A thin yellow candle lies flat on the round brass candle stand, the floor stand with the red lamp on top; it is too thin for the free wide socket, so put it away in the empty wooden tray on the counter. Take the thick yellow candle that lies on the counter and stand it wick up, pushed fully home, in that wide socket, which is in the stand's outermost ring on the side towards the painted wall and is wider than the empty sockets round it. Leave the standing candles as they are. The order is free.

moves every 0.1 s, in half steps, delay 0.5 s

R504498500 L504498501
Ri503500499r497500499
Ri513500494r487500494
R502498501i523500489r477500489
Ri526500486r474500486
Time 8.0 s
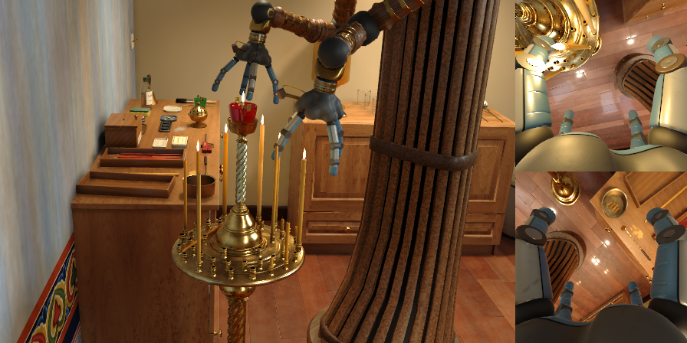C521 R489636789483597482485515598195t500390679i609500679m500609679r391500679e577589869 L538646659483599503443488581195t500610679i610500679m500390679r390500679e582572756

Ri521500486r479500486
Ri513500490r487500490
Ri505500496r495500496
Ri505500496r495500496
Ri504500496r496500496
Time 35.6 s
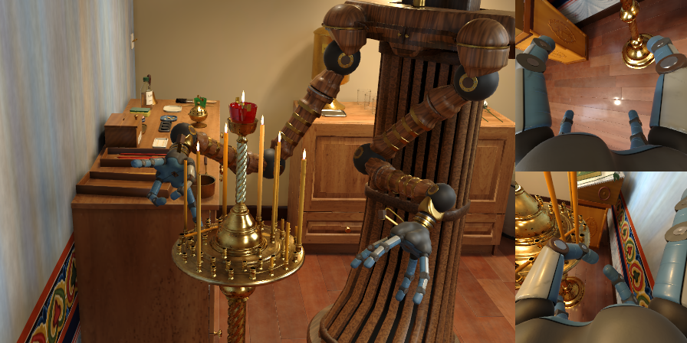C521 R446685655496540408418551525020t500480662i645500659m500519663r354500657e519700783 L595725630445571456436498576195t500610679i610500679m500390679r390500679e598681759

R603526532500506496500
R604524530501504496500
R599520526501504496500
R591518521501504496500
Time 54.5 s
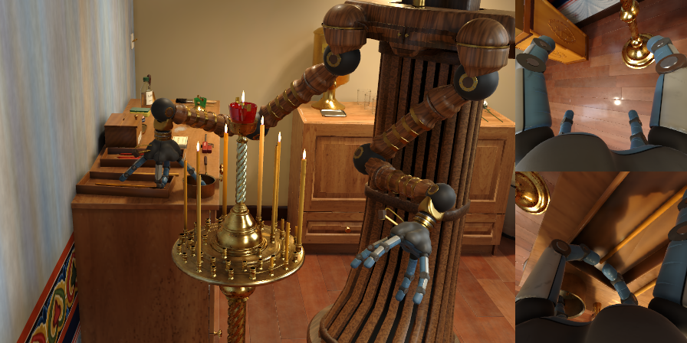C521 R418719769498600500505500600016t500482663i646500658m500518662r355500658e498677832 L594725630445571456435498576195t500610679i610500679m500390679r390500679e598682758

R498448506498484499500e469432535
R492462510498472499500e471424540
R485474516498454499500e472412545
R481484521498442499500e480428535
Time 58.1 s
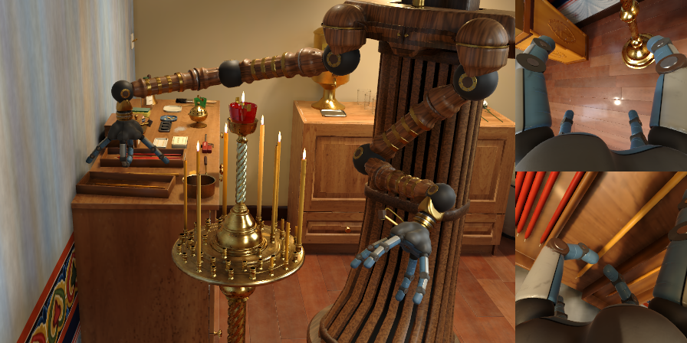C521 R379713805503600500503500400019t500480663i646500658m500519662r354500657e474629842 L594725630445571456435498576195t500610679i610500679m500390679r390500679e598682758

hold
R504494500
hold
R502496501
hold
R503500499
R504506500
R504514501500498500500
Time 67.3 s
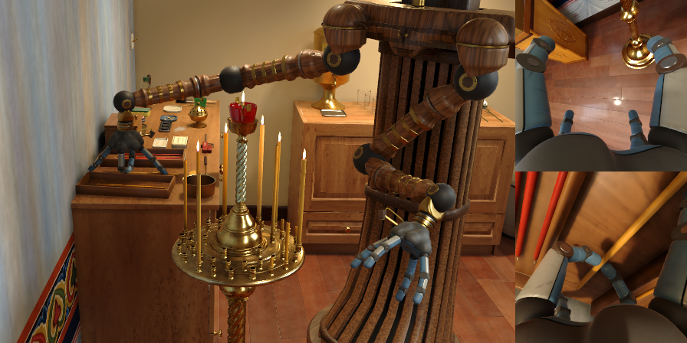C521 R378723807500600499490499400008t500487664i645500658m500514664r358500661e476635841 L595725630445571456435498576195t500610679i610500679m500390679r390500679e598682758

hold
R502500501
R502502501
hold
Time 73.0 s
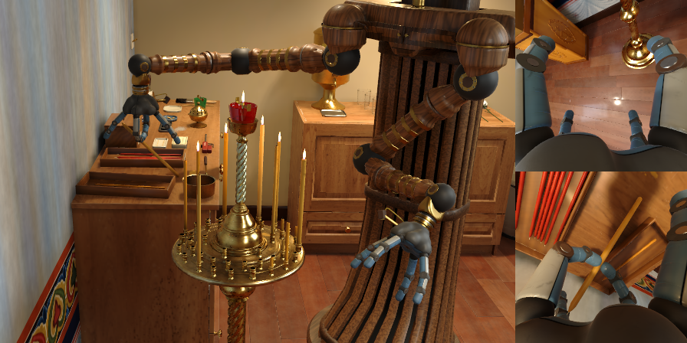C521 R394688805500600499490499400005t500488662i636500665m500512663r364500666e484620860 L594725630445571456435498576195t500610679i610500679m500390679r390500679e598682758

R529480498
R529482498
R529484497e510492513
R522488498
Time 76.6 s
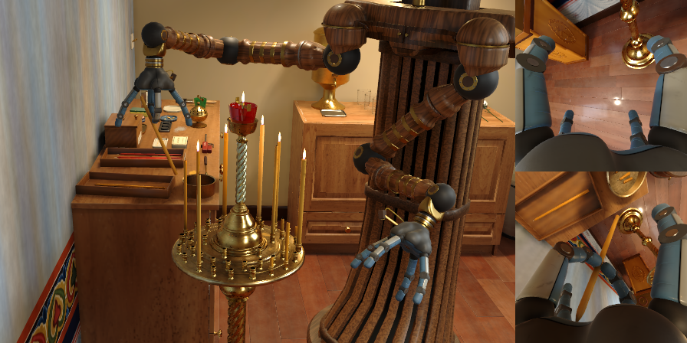C521 R417653740501599484539484409004t500488663i616500676m500512663r384500677e469608838 L595725630445571456435498576195t500610679i610500679m500390679r390500679e598682758

R520486396490476503500
R520486396490476503500e485494419
R520486396492478503500
R520484396492478503500
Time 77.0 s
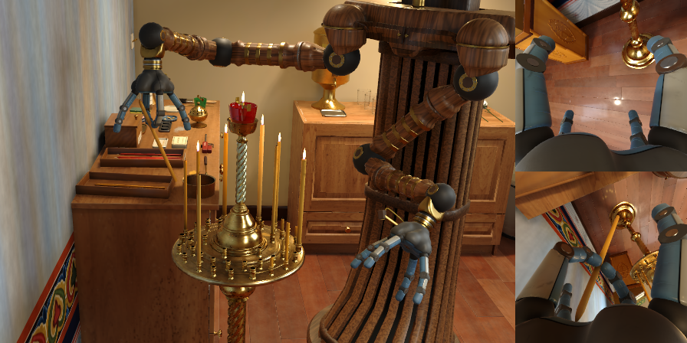C521 R420650717503598478555480419004t500488663i616500676m500512663r384500677e464607823 L594725630445571456435498576195t500610679i610500679m500390679r390500679e598681758

R520486396490476503500
R518486395490476503500e500496412
R518486395490478503500e504490409
R520484396490478503500e508492404
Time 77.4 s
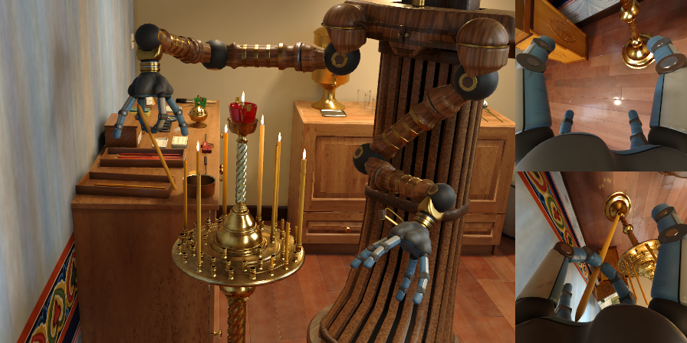C521 R424648694506596474569477431004t500488663i616500676m500512663r384500677e460606805 L594725630445571456435498576195t500610679i610500679m500390679r390500679e598681758

R520484396490476503500e513488402
R520486396491476505500
R520484396491478505500
R520486396490478503500
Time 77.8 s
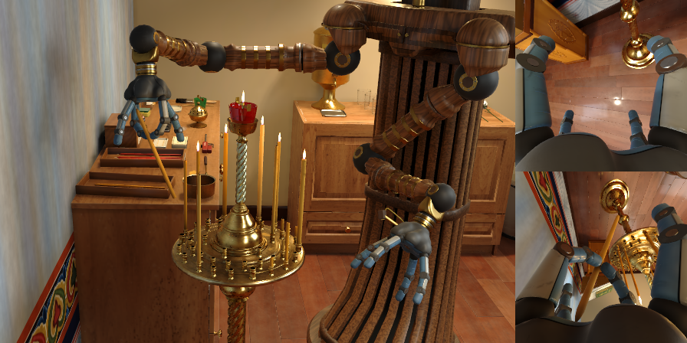C521 R427645670511595469580473447004t500488663i616500676m500512663r384500677e460604785 L594725630445571456435498576195t500610679i610500679m500390679r390500679e598681759

R518488400490478503500
R520490407491480505500
R524494423493484506500
R527498442494488504500
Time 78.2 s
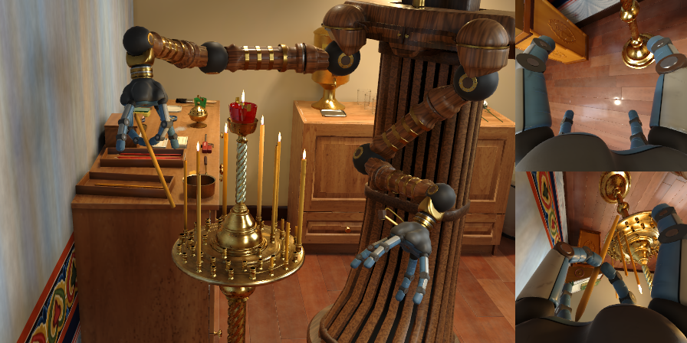C521 R431642647516593466589472464004t500488663i616500676m500512663r384500677e464601762 L594725630445571455435498576195t500610679i610500679m500390679r390500679e598681759

R528508466495492502500e518498466
R531514486
R528514500
R526514506
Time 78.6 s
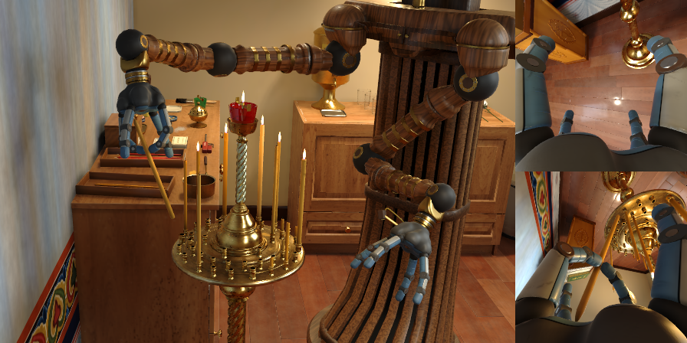C521 R435641626520591464594472480004t500488663i616500676m500512663r384500677e473598740 L594725630445571456435498576195t500610679i610500679m500390679r390500679e598681759

R520508504
R514504503
R510502502500498500500
hold
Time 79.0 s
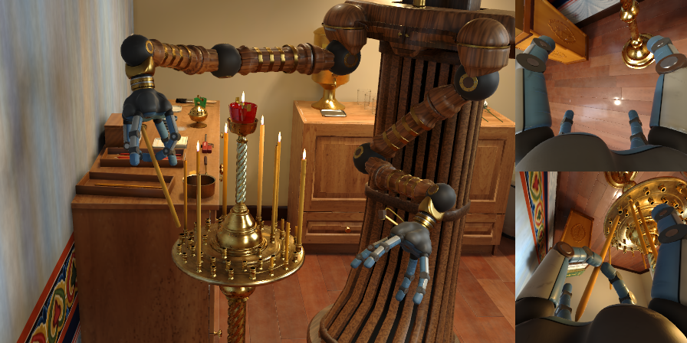C521 R441644621521591463595472484004t500488663i616500676m500512663r384500677e474600739 L594725630445571456435498576195t500610679i610500679m500390679r390500679e598681759

hold
hold
hold
hold
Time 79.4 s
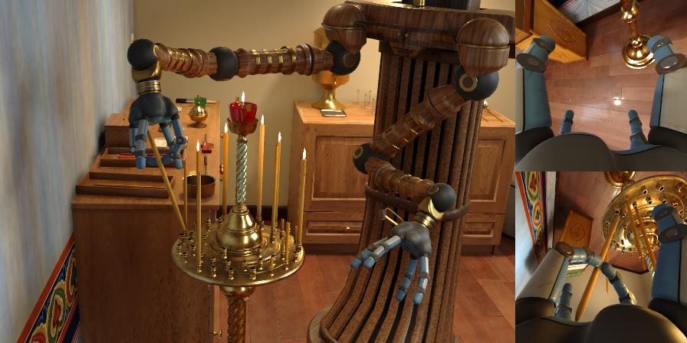C521 R443645622520591463595472485004t500488663i616500676m500512663r384500677e472602741 L595725630445571456435498576195t500610679i610500679m500390679r390500679e598681759

hold
hold
R501504503502502501500
R499510504
R499508502501500503500
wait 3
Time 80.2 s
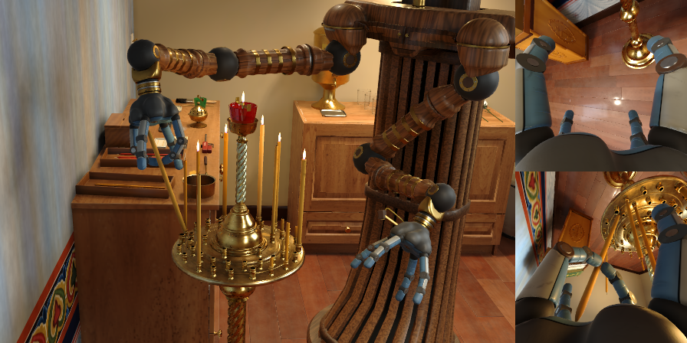C521 R443646622520591463595472484004t500488663i616500676m500512663r384500677e472602741 L594725630445571456435498576195t500610679i610500679m500390679r390500679e598681759

R504498501
R504500500
R504502500
R504502500
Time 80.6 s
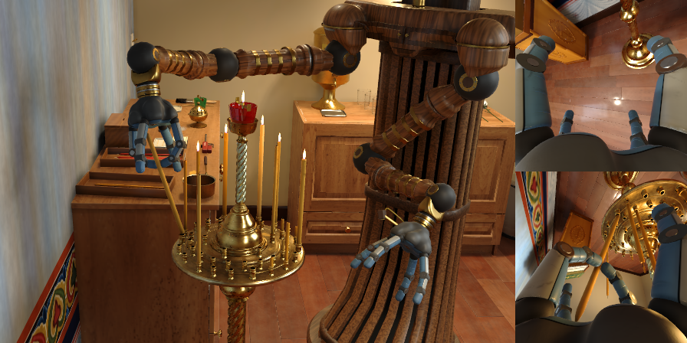C521 R443647622520591464595473484004t500488663i616500676m500512663r384500677e472602741 L594725630445571456435498576195t500610679i610500679m500390679r390500679e598681759

R504502501
hold
R502498501
R500498500
hold
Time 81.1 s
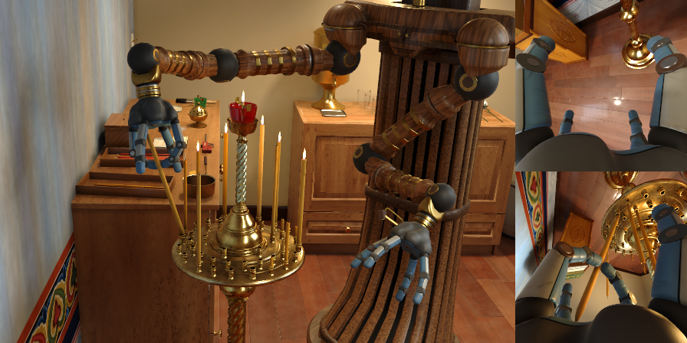C521 R443648622520591464595473484004t500488663i616500676m500512663r384500677e473603741 L594725630445571456435498576195t500610679i610500679m500390679r390500679e598681759

R502498501
R504498501
R506498502
hold
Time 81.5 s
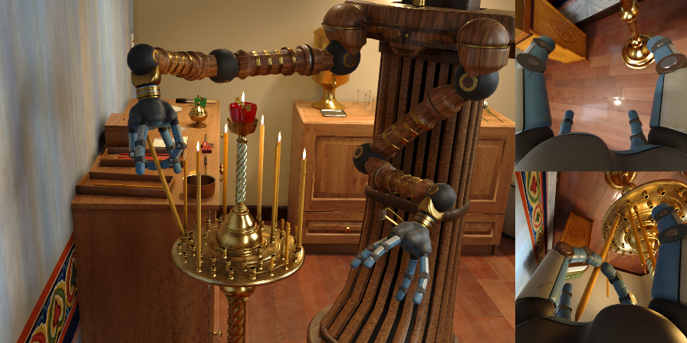C521 R442648622520591464595473484004t500488663i616500676m500512663r384500677e473603740 L594725630445571456435498576195t500610679i610500679m500390679r390500679e598681759

hold
hold
R510498502500500504500
R514496503499500508500
R518496503498500510500
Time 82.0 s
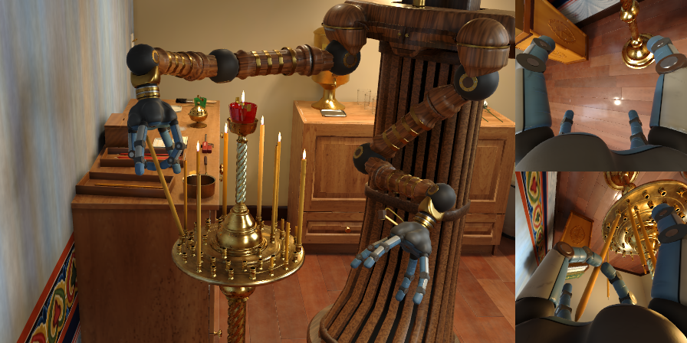C521 R442649622520591464595473484004t500488663i616500676m500512663r384500677e473603741 L594725630445571456435498576195t500610679i610500679m500390679r390500679e598681759

R522496504498500510500
R524496505498498510500
R526498506498498510500
R524498505498500510500e493500519
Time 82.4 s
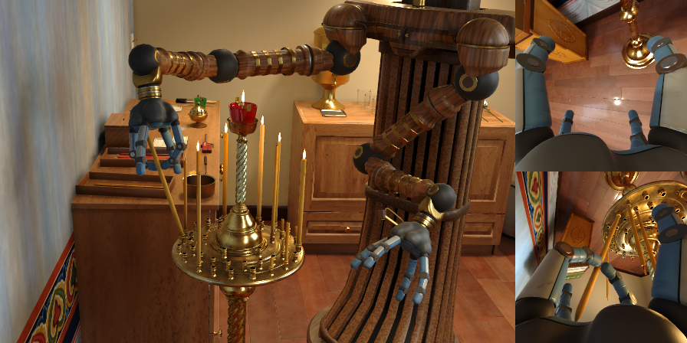C521 R443649622517592464596476484004t500488663i616500676m500512663r384500677e472603743 L594725630445571456435498576195t500610679i610500679m500390679r390500679e598681759

R524500505497500512500e492496520
R524500505497500512500
R526500506498500510500
R525502503498500510500
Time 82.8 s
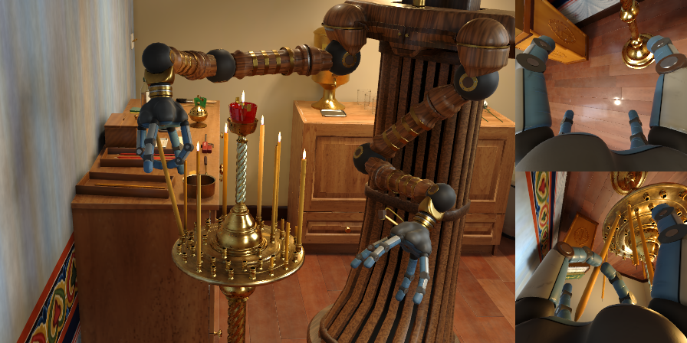C521 R447648623510592462598484485004t500488663i616500676m500512663r384500677e469604748 L595725630445571456435498576195t500610679i610500679m500390679r390500679e598681759

R522502504498500510500
R522500504496500509500
R520500504497498507500
R514502503500498506500
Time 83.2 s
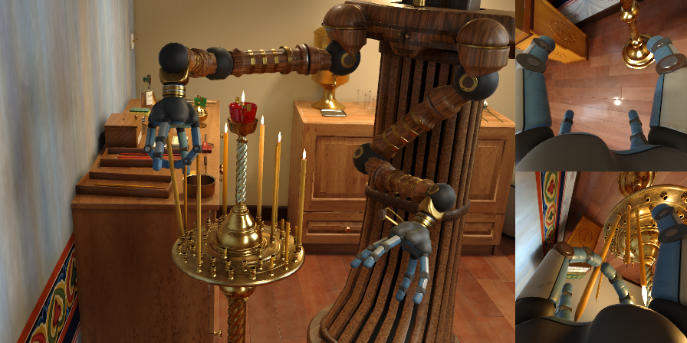C521 R452648624502592461599492485004t500488663i616500676m500512663r384500677e467604753 L595725630445571456435498576195t500610679i610500679m500390679r390500679e598681759

R510504502
R506504500
R504506501
R504506501
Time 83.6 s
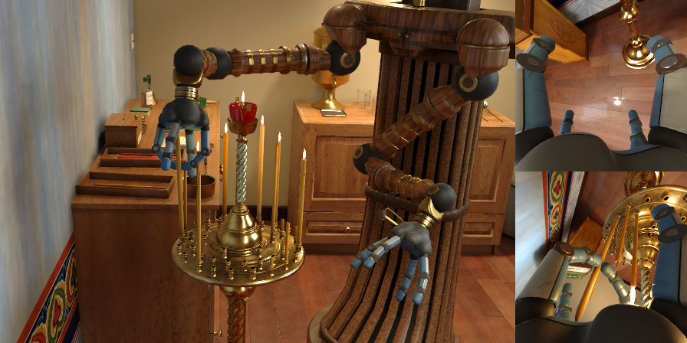C521 R455649625495591459599499485004t500488663i616500676m500512663r384500677e466604756 L594725630445571456435498576195t500610679i610500679m500390679r390500679e598681759

R504504501
hold
hold
hold
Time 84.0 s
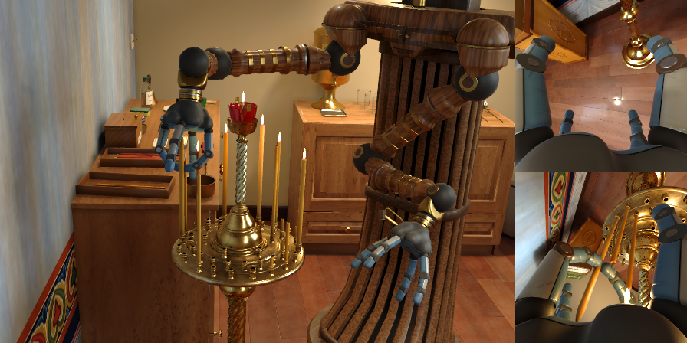C521 R456651625494591459599500486004t500488663i616500676m500512663r384500677e466605756 L594725630445571456435498576195t500610679i610500679m500390679r390500679e598681759

R503504499
R503506499
hold
hold
Rm502485488
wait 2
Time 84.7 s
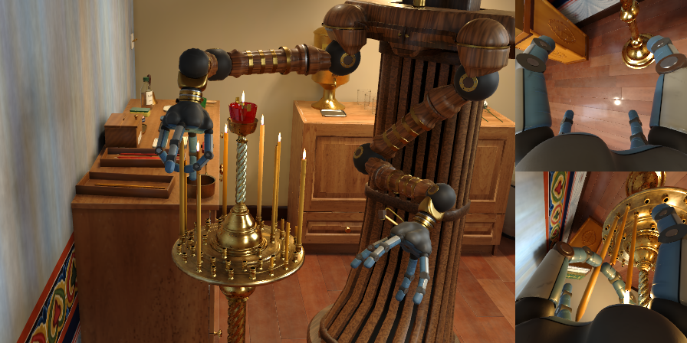C521 R456651625494591459599500486004t500488663i616500676m500512663r384500677e466605756 L595725630445571456435498576195t500610679i610500679m500390679r390500679e598681759

R502498501
hold
R504498500
hold
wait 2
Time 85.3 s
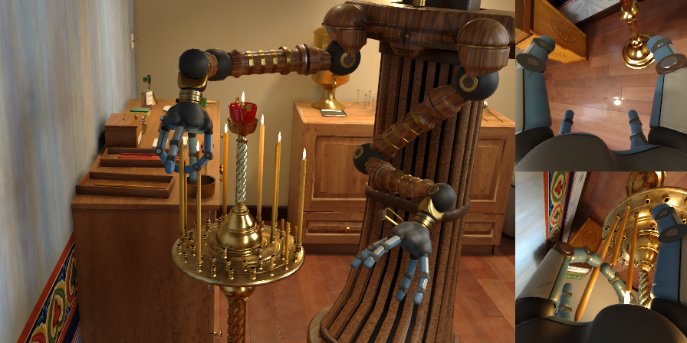C521 R456651625494591459599500486004t500488663i616500676m499512663r384500677e466605756 L595725630445571456435498576195t500610679i610500679m500390679r390500679e598681759

Rt500508493m502488491
Rt500503498m501495497
Rt500499500m500501500
hold
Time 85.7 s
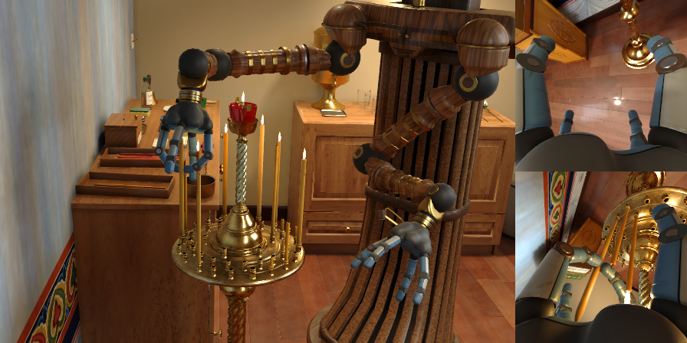C521 R456651625494591459599500486005t500488663i616500676m499512663r384500677e466605756 L594725630445571456435498576195t500610679i610500679m500390679r390500679e598681759

Rt500498500m500503500
Rt500496500i505500498m500504500r494500497
Rt500491500i517500491m500509500r484500491
Rt500491500i520500488m501509500r483500491
Ri519500488r484500490
Rt500497500i513500491r487500491
Ri509500493r488500491
R504494501m500501500
R504488501499502502500r496500496
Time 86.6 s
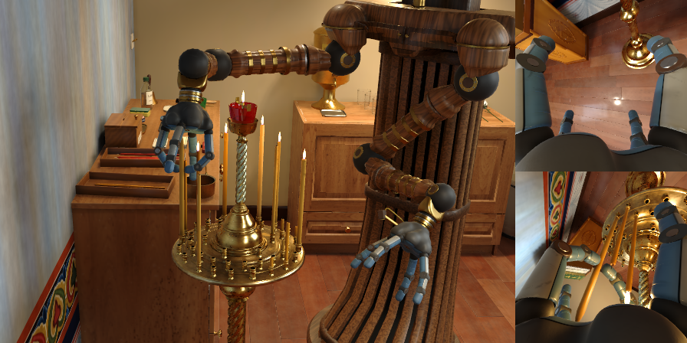C521 R456651625494591459599500486018t500481663i627500671m499518663r374500672e466605756 L594725630445571456435498576195t500610679i610500679m500390679r390500679e598681759

R501470503
R501452503i501500499r498500498
R504438501
R504428501e505462487
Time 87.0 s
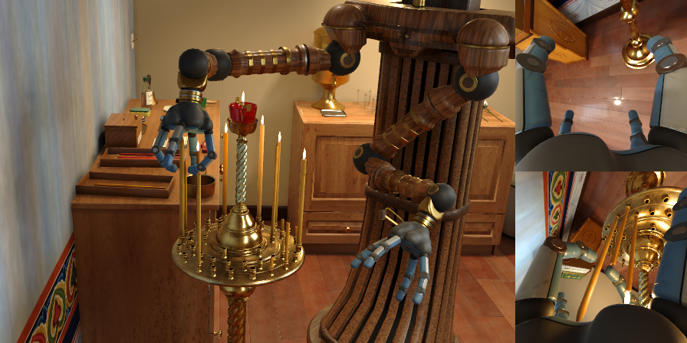C521 R456651625494591459599500486027t500476663i644500660m500523663r356500660e466605756 L594725630445571456435498576195t500610679i610500679m500390679r390500679e598681759

R501424503i502500498e505454487
R500424504i502500498e506458490
R497426507e506462496
R492434514e504468500
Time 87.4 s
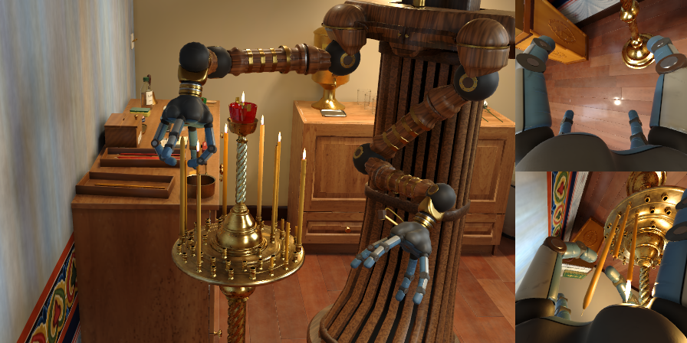C521 R456644625493591459599501485028t500476663i645500659m500524663r358500661e466601756 L594725630445571456435498576195t500610679i610500679m500390679r390500679e598681759

R481440527i503500497
R467452541
R455464555
R447470563e488492542
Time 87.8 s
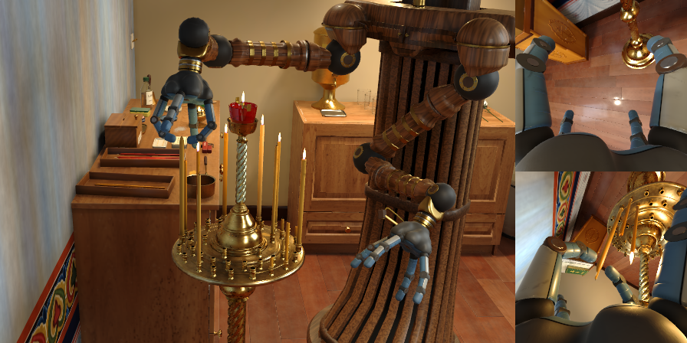C521 R455628626493591459599501485028t500476663i644500659m500524663r356500659e467591755 L595725630445571456435498576195t500610679i610500679m500390679r390500679e598682759

R448476561e489492543
R458478552e492494536
R473484537
R485490522
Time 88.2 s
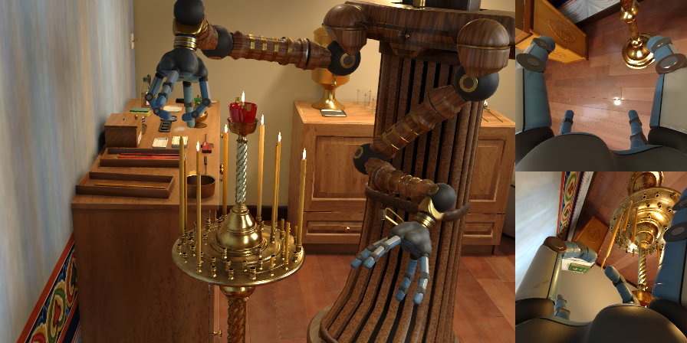C521 R449616633493591459599501485028t500476663i644500660m500524663r356500659e465587761 L595725630445571456435498576195t500610679i610500679m500390679r390500679e598681759

R494496510
hold
hold
hold
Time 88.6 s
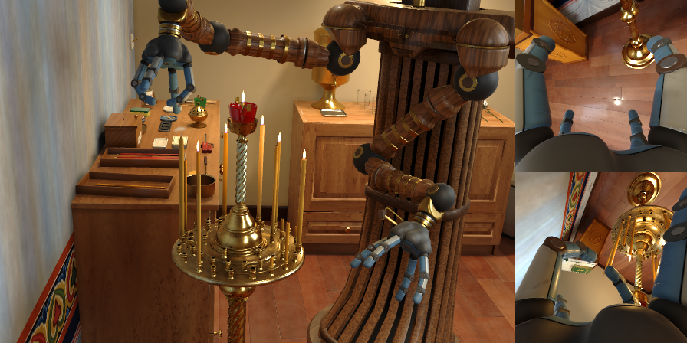C521 R438611645493591458599501485028t500476663i644500660m500524663r356500659e463585770 L594725630445571455435498576195t500610679i610500679m500390679r390500679e598681759

hold
hold
hold
hold
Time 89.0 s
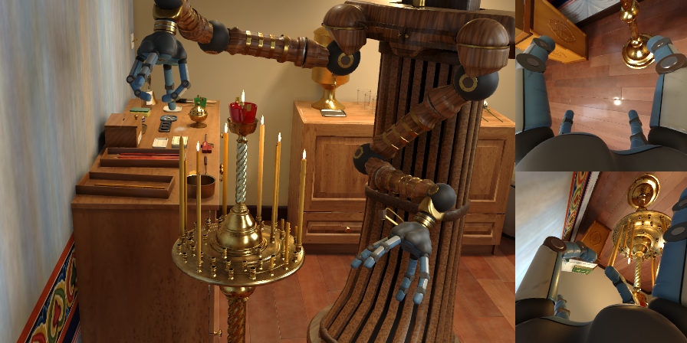C521 R436611647493591459599501485028t500476663i644500660m500524663r356500659e463585771 L595725630445571456435498576195t500610679i610500679m500390679r390500679e598681759

hold
hold
hold
hold
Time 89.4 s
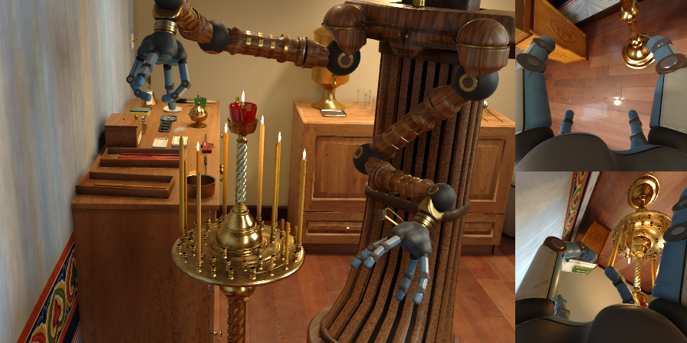C521 R436611647493591459599501485028t500476663i644500660m500524663r356500659e463585771 L594725630445571456435498576195t500610679i610500679m500390679r390500679e598681759

hold
hold
